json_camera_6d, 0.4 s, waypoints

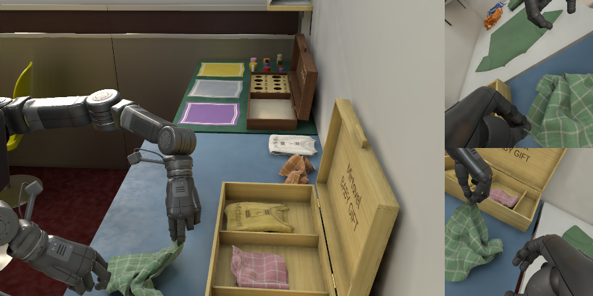R -270 262 856, 3 74 67, 100 3 -7, 38, tips 15 21 124, 23 73 125, 6 73 125, -10 40 66, -22 39 59. L -104 206 1021, 2 88 47, -13 -46 88, 0, tips 15 -46 124, 25 -48 125, 6 -51 125, -10 -43 56, -22 -42 51. Base. Camera 1561, -1 -88 -47
{"right": {"position": [-0.270, 0.262, 0.856], "rotation": [0.075, -0.670, 0.738, 0.997, 0.030, -0.075], "gripper": 0.038, "thumb": [0.015, 0.021, 0.124], "index": [0.023, 0.073, 0.125], "middle": [0.006, 0.073, 0.125], "ring": [-0.010, 0.040, 0.066], "little": [-0.022, 0.039, 0.059]}, "left": {"position": [-0.104, 0.206, 1.021], "rotation": [-0.991, 0.080, -0.110, -0.135, -0.465, 0.875], "gripper": 0.000, "thumb": [0.015, -0.046, 0.124], "index": [0.025, -0.048, 0.125], "middle": [0.006, -0.051, 0.125], "ring": [-0.010, -0.043, 0.056], "little": [-0.022, -0.042, 0.051]}, "base": [0.000, 0.000, 0.000]}

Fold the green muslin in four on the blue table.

{"right": {"position": [-0.271, 0.259, 0.869], "rotation": [0.137, -0.656, 0.742, 0.990, 0.059, -0.130], "gripper": 0.038, "thumb": [0.015, 0.021, 0.124], "index": [0.023, 0.074, 0.125], "middle": [0.006, 0.073, 0.125], "ring": [-0.010, 0.040, 0.066], "little": [-0.021, 0.039, 0.059]}, "left": {"position": [-0.104, 0.206, 1.021], "rotation": [-0.991, 0.081, -0.109, -0.135, -0.466, 0.875], "gripper": 0.000, "thumb": [0.020, -0.076, 0.107], "index": [0.018, -0.034, 0.118], "middle": [0.005, -0.037, 0.117], "ring": [-0.011, -0.043, 0.056], "little": [-0.021, -0.041, 0.051]}, "base": [0.001, 0.000, 0.000]}
